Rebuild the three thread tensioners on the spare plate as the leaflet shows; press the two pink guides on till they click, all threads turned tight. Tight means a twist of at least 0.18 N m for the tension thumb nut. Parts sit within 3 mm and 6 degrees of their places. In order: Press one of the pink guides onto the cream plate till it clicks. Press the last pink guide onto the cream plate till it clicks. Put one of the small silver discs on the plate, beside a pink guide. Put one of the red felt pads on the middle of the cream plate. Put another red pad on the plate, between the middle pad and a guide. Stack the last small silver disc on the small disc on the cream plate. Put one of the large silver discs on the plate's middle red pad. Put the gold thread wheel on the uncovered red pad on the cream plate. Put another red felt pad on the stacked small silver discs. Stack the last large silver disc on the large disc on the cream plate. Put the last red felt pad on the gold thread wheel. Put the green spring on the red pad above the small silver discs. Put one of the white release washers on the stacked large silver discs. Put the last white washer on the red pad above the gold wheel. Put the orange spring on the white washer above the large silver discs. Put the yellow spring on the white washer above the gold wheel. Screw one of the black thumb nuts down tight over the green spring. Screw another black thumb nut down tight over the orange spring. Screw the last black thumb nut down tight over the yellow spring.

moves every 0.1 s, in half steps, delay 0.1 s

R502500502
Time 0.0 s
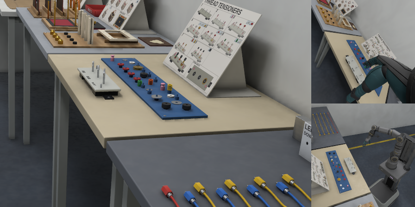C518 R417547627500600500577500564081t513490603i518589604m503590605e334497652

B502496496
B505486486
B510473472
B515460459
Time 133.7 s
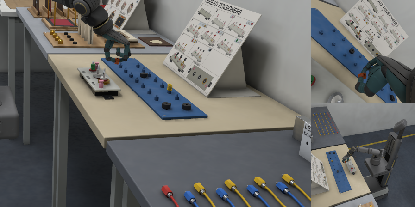C518 R476596652501600500596499528005t515526590i516549592m506538553e378542666

R453504490499502503500t501509496
R475508494i502491495
Rt501508497i502492496
R499504498t500505498i501494497
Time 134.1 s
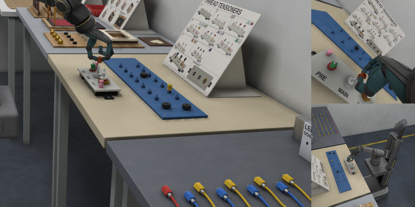C518 R465596650500600500596499526005t515526591i515549592m506538553e368544667

Rt500504499i500495498
Rm500500501
hold
hold
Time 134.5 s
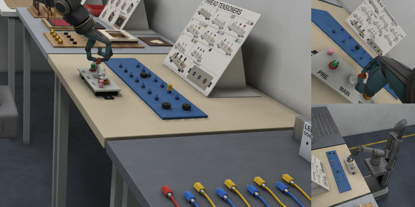C518 R465597650500600500596500526005t514525591i515549592m506538553e367544667

R502502499493500495500
R503504501488500490500
R501506502488500488500t501505498i501495497
R501506502492500493500
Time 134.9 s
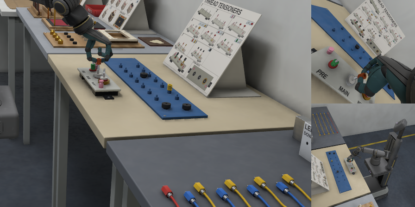C518 R465597650504600495596498526005t514525591i515549592m506538554e366545668

R500510500
R502516499497500499500m500500499
R502522499
R502524499e502504504
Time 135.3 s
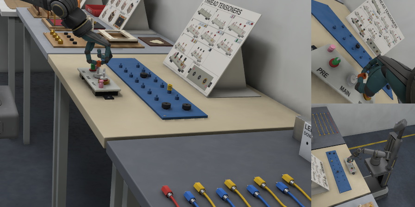C518 R465600650506600492596496527005t515525591i515549592m506538553e364547669

R502526499
R501524497
R501518497
R501510497
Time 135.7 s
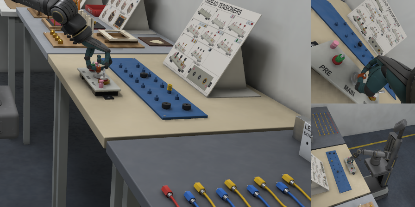C518 R465604650506599492596496526005t515525591i515549592m506538553e365547669

R502504499
hold
hold
Rt500504499i501496498
Rt500501499i500499499
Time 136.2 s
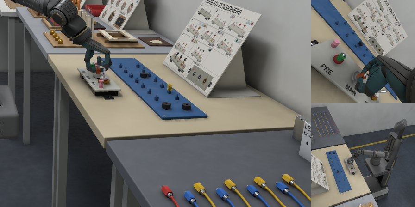C518 R465605650506599492596496526005t515525591i515549592m506538553e365547669

Rt500499500i500501500
R502498499t500498500
R502492499t500497500i500502500
R502482499t500499500i500501500
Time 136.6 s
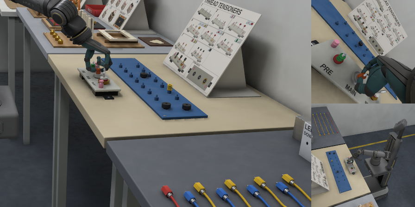C518 R465605650506599492596496526008t515524591i515550592m506538553e365547669

R504466498t500497500i500503500
R511454495503504501500t499495500i499508500m500499504e506502504
R543458488503510501500t499497500m500498506e541496507
R578470482504516503500m500498506e578490504
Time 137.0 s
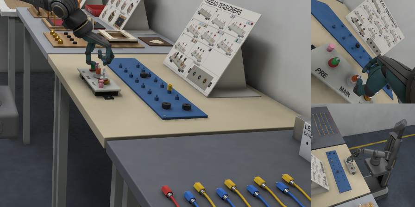C518 R466599650506600493597496525014t514519591i515556592m506537555e365547669

R604484476504520503500t500501500m500500505e605488500
R609492473505522502500m500501504e609494495
R611498472505522502500e611504494
R612500474505520502500e609514491
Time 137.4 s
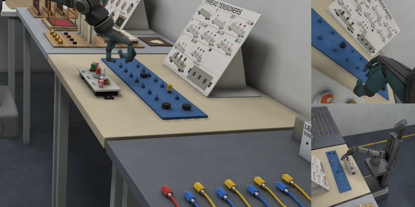C518 R484596646503600494599498513015t514520591i514559592m506537561e381545669

R612500474505520502500e609524486
R612500474506520499500e607532481
R609502473506522499500
R607506474506522499500
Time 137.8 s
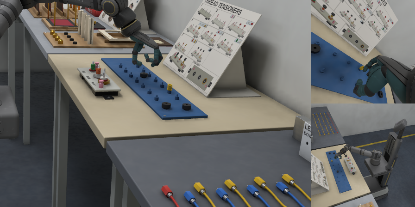C518 R504596641501600497600499500015t514520591i514559592m506537562e402549667

R590512478504518500500
R568516484504512500500
R540516491502508499500
R522514494502506499500
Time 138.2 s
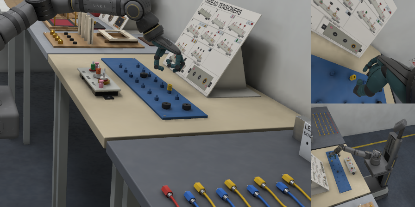C518 R519598638499600500599501489015t514520591i514559592m506537562e418556661

hold
hold
hold
R500500500
hold
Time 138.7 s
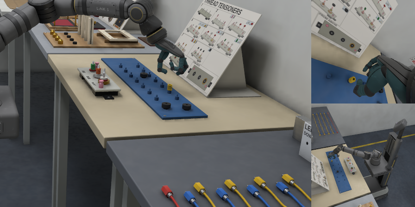C518 R521599637500600500599500487015t514520591i514559592m506537562e420558660

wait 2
R499514498
R499530498
R498546501
R498552501
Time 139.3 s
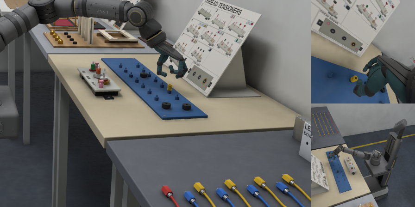C518 R521604637500600500599500487015t514520591i514559592m506537562e420559661

R498544501
R500530500t500503500i500497500
R502514499t501505500i501494500
hold
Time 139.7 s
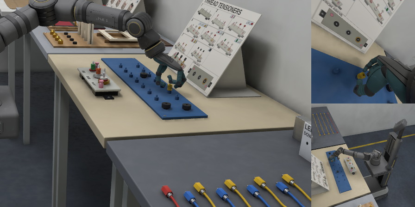C518 R521610638500600500599500487013t514521591i514557592m506537562e420561662

Ri500494500
R499500498t500502500i500494500
Rt500502500i501494500
Rt500503500
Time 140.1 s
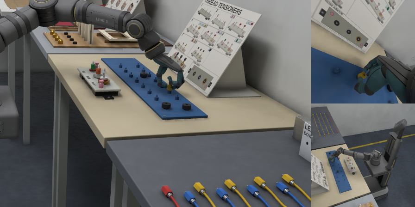C518 R521611637500600500599500487006t515525591i515550593m506537562e420561662

Rt500501499i501497498
R500500500t500504497i501494495m500500498
Rt500507496i501491494m500500497
hold
Rt501508497i502490495m500500497
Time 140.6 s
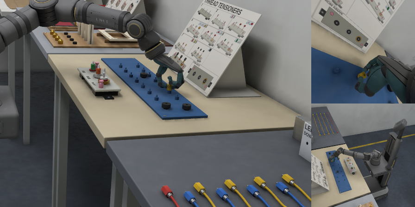C518 R521611637500600500599500487004t515526590i515549592m506537560e420561662

hold
R499492498m500500497
R497482499
R493464499500496500500
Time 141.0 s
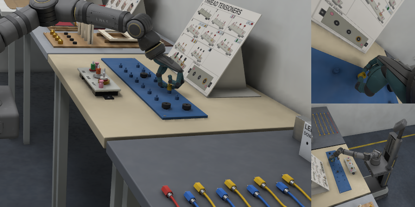C518 R521610637500600500599500487004t515526590i515549592m506537557e420561662

R481450498500494500500m500500498
R453442494500490500500
R422446491500486500500e434448515
R397458490500484500500m500501498e415442517
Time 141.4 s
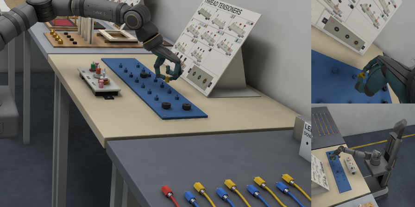C518 R517603637500600500600500490004t515526591i515548592m506537555e417556662

R387470489500484500500e405444516
R383478489501484502500e402448508
R383482489499484503500e401456502
R381484489499484503500e400466500
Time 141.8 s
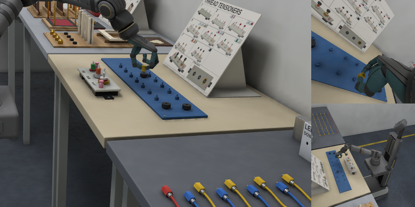C518 R495596635501600500600499502005t515526591i515548592m506538553e395544665

R386486489499484503500e404476500
R403492490501486502500e420488501
R427500491501490502500
R455506495499494503500
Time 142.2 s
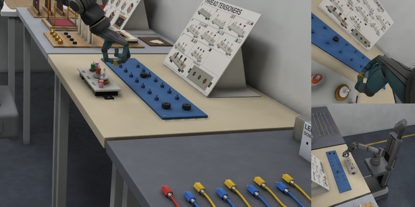C518 R475593634501600501599499511005t515526591i515548592m506538553e380541665

R477508498499496503500
R492506497
hold
hold
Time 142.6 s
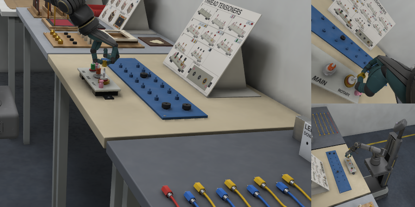C518 R471595633500600500599500514005t515526591i515548592m506538553e377541665

hold
R502502499
R504504500502500499500
R504506500504500498500
R504508500504500496500
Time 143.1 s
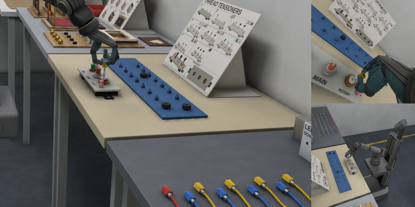C518 R471595633501600501599499514005t515526591i515548592m506538553e378540664

R504512498
R502518499
R502524499
R502526499
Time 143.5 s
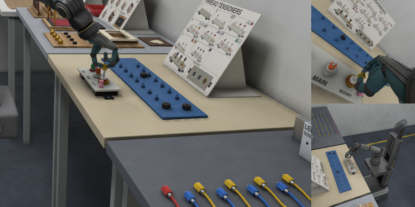C518 R471598634502600502599498514005t515526591i515548592m506538553e378539664

R502526499e508498498
R501526497e508498498
R502524499e508500498
R504510498502500499500e504500498
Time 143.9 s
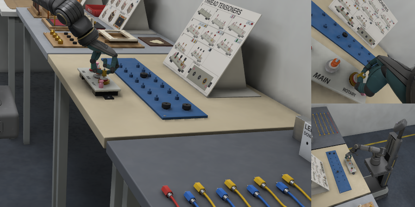C518 R471603633502600502599498514005t515525591i515548592m506538553e378539663

hold
R502502499
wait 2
Rt500507497i501494497
Rt500502499i500498499
Rt500499500i500501500
R504500498t500498500
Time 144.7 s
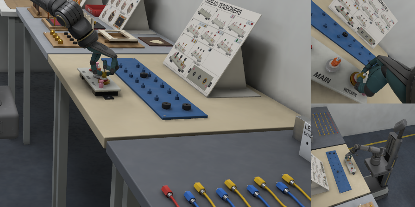C518 R471603634503600503599497514005t515525591i515548592m506538553e379539663

R504494498t500497500i500502500
R502486499t500497500i500503500
R500468500t499495500i499507500m500500501
R500452500i499508500m500499504
